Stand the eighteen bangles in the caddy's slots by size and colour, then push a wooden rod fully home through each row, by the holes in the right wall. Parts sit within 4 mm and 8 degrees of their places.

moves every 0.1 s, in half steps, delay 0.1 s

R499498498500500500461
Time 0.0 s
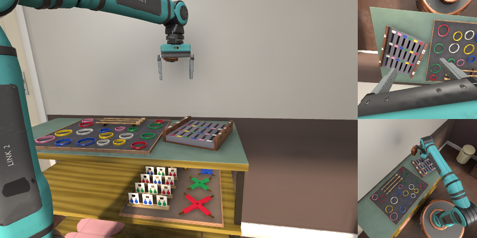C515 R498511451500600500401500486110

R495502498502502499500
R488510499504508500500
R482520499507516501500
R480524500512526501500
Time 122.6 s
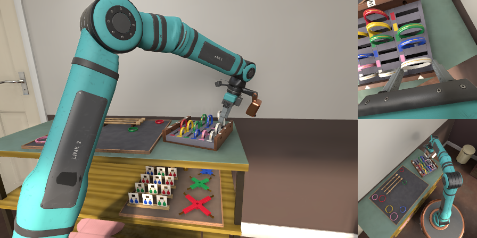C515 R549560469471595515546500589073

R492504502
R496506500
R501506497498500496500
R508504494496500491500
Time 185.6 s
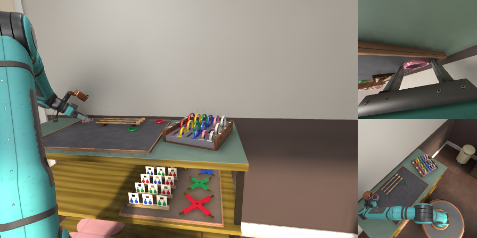C515 R366571527566562542446500584070

hold
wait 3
R511482495501500502500
R523468492499502503500
R548454480495508509500
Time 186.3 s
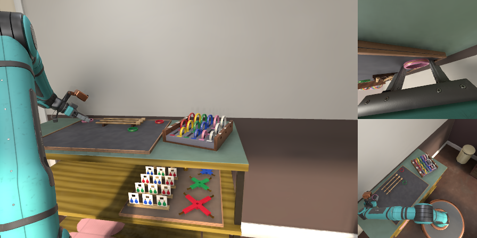C515 R366570527566562542446500584061

R574450468492514512500
R600456459489518518500
R620460449489520523500
R629470445489522523500
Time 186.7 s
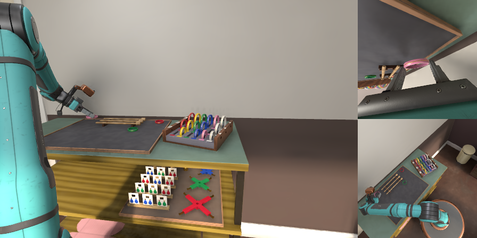C515 R377563522565568535452500588061

R634474443489522525500
R634480443489524525500
R634482443489524525500
R634482443489524525500
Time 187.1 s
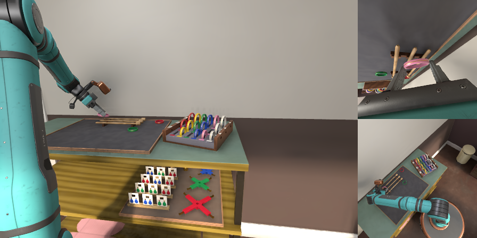C515 R398560513558578523463499593061

R633482441491522524500
R633482441492522526500
R632482442494522525500
R632482443494522525500
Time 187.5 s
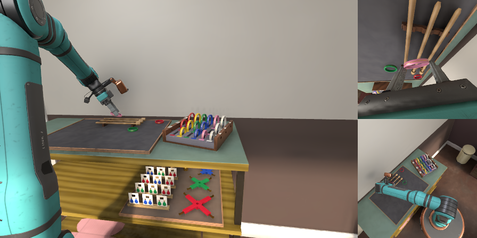C515 R419557504548587513475500597061

R631482444494522525500
R632482442496522526500
R630482442496524526500
R630482442498524525500
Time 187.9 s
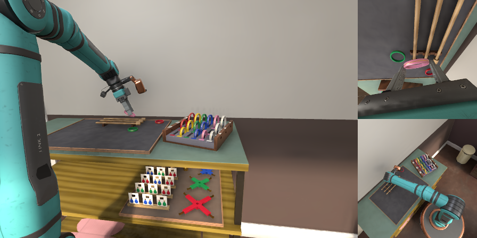C515 R440555495536593505487500599061

R630480442498522525500
R630482442498522525500
R630482442498522525500
R628482443500522524500
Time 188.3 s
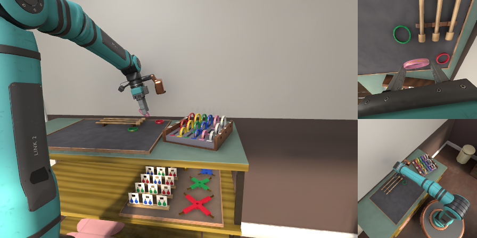C515 R461553486523597501500500600061

R628482443501522526500
R627482441503522525500
R627482441503522525500
R628482443503522525500
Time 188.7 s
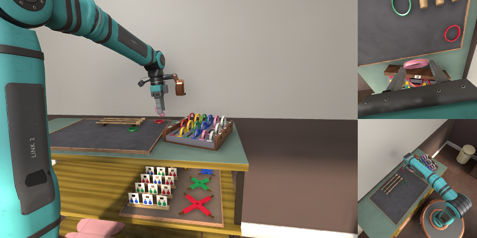C515 R481550477508600499512500599061

R628482443503522525500
R628482443505522524500
R628484443506522523500
R627486441506522523500
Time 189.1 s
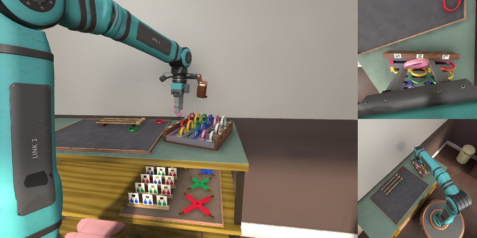C515 R501548468494600502524500597061

R627492441506522523500
R625506442506522523500
R621522447508522523500
R600546454509520520500
